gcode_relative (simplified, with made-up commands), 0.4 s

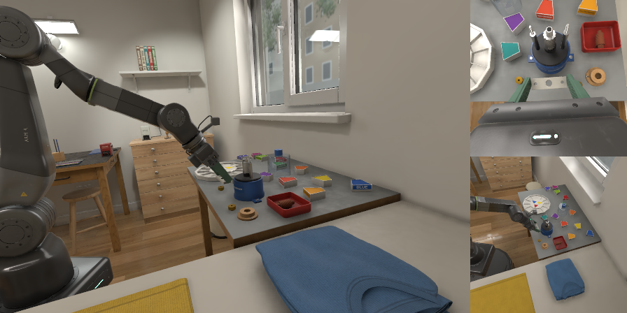R 533 207 82, 49 27 -83, 48 -88 0, 73. Camera 652 -452 280, -11 97 -21, 99 10 -8

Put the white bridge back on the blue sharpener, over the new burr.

G91 G1 X37.2 Y15.8 Z72.3 A-0.1 B0.1 C-2.1 S62.9
